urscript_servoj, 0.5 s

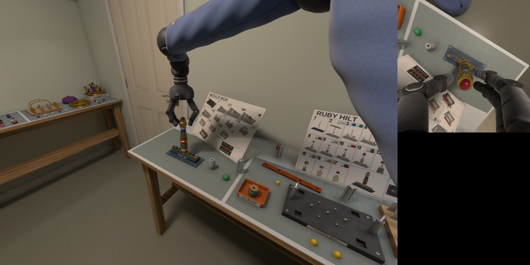R joints 132 0 -126 79 -65 48 83, 825 99 1060, -1 -1 -100, 14 99 -1, 45, tips 0 -35 177, 15 33 178, -15 33 178. Torso joints 521. Base. Head 2 28. Camera 148 1 1365, 88 3 -47, 3 -100 0
servoj([2.3076, 0.0083, -2.1998, 1.3760, -1.1344, 0.8364, 1.4459])
rq_move(179)
set_thumb([0.000, -0.035, 0.177])
set_index([0.015, 0.033, 0.178])
set_middle([-0.015, 0.033, 0.178])
set_torso([0.521])
set_base([0.000, 0.000, 0.0000])
set_head([0.0341, 0.4876])

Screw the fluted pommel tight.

servoj([2.4157, -0.0580, -2.4035, 1.4235, -0.8047, 0.9535, 0.5062])
rq_move(178)
set_index([0.015, 0.034, 0.178])
set_middle([-0.015, 0.034, 0.178])
set_torso([0.520])
set_base([0.000, 0.000, -0.0002])
